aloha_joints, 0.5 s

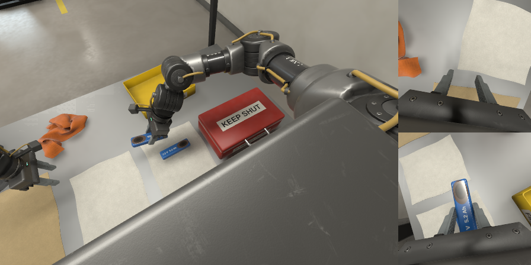R joints 66 26 -88 105 -57 -20 79, 471 -40 131, 10 46 -88, 98 -21 0, 38. L joints 86 44 -115 93 -53 3 48, 518 310 113, 0 -20 -98, -100 1 0, 51. Torso joints 854. Base. Head -31 61. Camera 107 -34 732, 41 -25 -87, -52 -86 0
[1.494, 0.768, -2.006, 1.618, -0.932, 0.055, 0.835, 0.46, 1.157, 0.460, -1.530, 1.837, -1.003, -0.353, 1.380, 0.34, 0.854, 0.000, 0.000, 0.000, -0.543, 1.065]

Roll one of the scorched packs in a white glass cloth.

[1.500, 0.779, -2.013, 1.597, -0.944, 0.059, 0.807, 0.46, 1.121, 0.209, -1.560, 1.655, -0.994, -0.365, 1.294, 0.30, 0.854, 0.000, 0.000, 0.000, -0.543, 1.065]
